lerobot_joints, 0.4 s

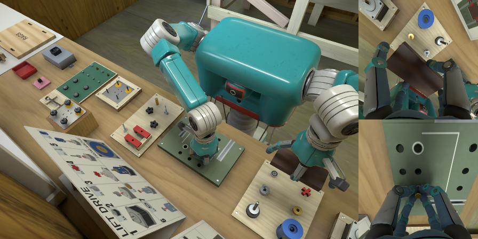R joints 135 20 -106 74 136 -72 -67, 454 55 36, -1 0 -100, -70 71 1, 8, tips 0 -11 123, 11 0 123, 0 10 123, -11 0 123. L joints 152 80 -115 101 -50 96 43, 415 303 195, 0 -1 -100, 100 0 0, 49, tips 0 31 123, 76 0 121, 0 -32 123, -76 0 121. Torso joints 231. Base. Camera 768 258 735, -44 -42 -79, -61 79 -7
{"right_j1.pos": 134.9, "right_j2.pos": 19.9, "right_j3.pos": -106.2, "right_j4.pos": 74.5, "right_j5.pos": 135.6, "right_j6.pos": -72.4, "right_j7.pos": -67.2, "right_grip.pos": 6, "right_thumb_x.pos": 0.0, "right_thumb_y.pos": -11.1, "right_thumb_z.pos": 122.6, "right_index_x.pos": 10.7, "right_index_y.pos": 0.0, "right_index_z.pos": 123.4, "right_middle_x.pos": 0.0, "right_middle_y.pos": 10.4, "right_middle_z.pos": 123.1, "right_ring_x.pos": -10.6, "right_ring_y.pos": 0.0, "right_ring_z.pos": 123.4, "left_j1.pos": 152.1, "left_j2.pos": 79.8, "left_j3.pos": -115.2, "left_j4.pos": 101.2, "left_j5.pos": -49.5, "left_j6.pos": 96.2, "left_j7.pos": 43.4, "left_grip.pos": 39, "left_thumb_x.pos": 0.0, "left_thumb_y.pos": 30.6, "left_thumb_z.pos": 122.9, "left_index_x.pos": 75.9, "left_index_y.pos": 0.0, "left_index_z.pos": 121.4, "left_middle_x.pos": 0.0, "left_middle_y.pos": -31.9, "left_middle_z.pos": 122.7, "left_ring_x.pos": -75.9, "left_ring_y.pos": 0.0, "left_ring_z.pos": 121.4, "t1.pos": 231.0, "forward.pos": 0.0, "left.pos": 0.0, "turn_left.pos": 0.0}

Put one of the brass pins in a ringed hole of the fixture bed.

{"right_j1.pos": 135.6, "right_j2.pos": 20.7, "right_j3.pos": -105.5, "right_j4.pos": 74.4, "right_j5.pos": 135.8, "right_j6.pos": -73.8, "right_j7.pos": -67.4, "right_grip.pos": 18, "right_thumb_x.pos": 0.0, "right_thumb_y.pos": -20.1, "right_thumb_z.pos": 122.0, "right_index_x.pos": 20.2, "right_index_y.pos": 0.0, "right_index_z.pos": 122.8, "right_middle_x.pos": 0.0, "right_middle_y.pos": 19.9, "right_middle_z.pos": 122.6, "right_ring_x.pos": -20.1, "right_ring_y.pos": 0.0, "right_ring_z.pos": 122.8, "left_j1.pos": 152.2, "left_j2.pos": 79.8, "left_j3.pos": -115.2, "left_j4.pos": 101.2, "left_j5.pos": -49.5, "left_j6.pos": 96.3, "left_j7.pos": 43.4, "left_grip.pos": 27, "left_thumb_x.pos": 0.0, "left_thumb_y.pos": 12.7, "left_thumb_z.pos": 116.0, "left_index_x.pos": 75.6, "left_index_y.pos": 0.0, "left_index_z.pos": 121.6, "left_middle_x.pos": 0.0, "left_middle_y.pos": -6.0, "left_middle_z.pos": 112.8, "left_ring_x.pos": -75.6, "left_ring_y.pos": 0.0, "left_ring_z.pos": 121.6, "t1.pos": 231.1, "forward.pos": -0.1, "left.pos": 0.0, "turn_left.pos": 0.0}
